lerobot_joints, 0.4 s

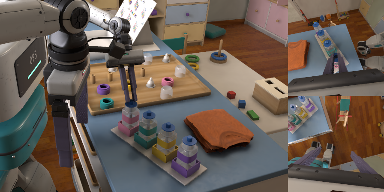R joints -12 134 45 123 -40 85 -126, 301 -219 323, 0 0 -100, 0 -100 0, 128. L joints 69 90 -75 127 -70 53 -40, 380 241 141, 24 -57 -79, -93 -38 0, 14. Torso joints 299. Base. Camera 452 -757 760, -2 85 -52, 100 6 5
{"right_j1.pos": -12.5, "right_j2.pos": 134.3, "right_j3.pos": 44.9, "right_j4.pos": 122.8, "right_j5.pos": -40.5, "right_j6.pos": 85.1, "right_j7.pos": -126.4, "right_grip.pos": 100, "left_j1.pos": 69.2, "left_j2.pos": 90.4, "left_j3.pos": -75.4, "left_j4.pos": 127.0, "left_j5.pos": -70.3, "left_j6.pos": 53.2, "left_j7.pos": -39.9, "left_grip.pos": 11, "t1.pos": 298.9, "forward.pos": 0.0, "left.pos": 0.0, "turn_left.pos": 0.0}

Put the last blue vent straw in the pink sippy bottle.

{"right_j1.pos": -12.5, "right_j2.pos": 134.3, "right_j3.pos": 44.9, "right_j4.pos": 122.8, "right_j5.pos": -40.5, "right_j6.pos": 85.1, "right_j7.pos": -126.4, "right_grip.pos": 100, "left_j1.pos": 69.2, "left_j2.pos": 90.4, "left_j3.pos": -75.4, "left_j4.pos": 127.0, "left_j5.pos": -70.4, "left_j6.pos": 53.3, "left_j7.pos": -39.8, "left_grip.pos": 24, "t1.pos": 298.9, "forward.pos": -0.3, "left.pos": 0.0, "turn_left.pos": 0.0}
